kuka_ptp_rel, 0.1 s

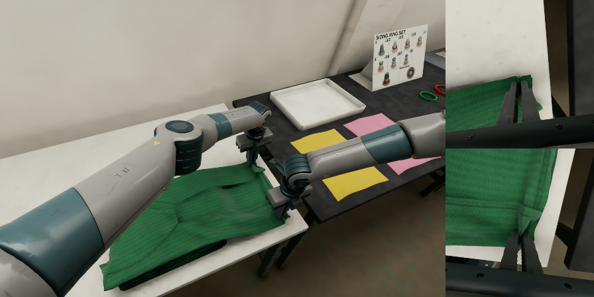R joints 83 37 -125 115 -115 58 -114, 473 -199 17, 1 0 -100, 38 -93 0, 8. L joints 70 -15 -98 29 83 -71 -111, 695 -118 18, 0 -1 -100, 38 -93 1, 8. Torso joints 813. Base. Head 0 48. Camera 134 -2 737, 67 0 -75, 0 -100 0

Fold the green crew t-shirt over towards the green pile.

R: GRIP(5.2)
L: GRIP(6.0)
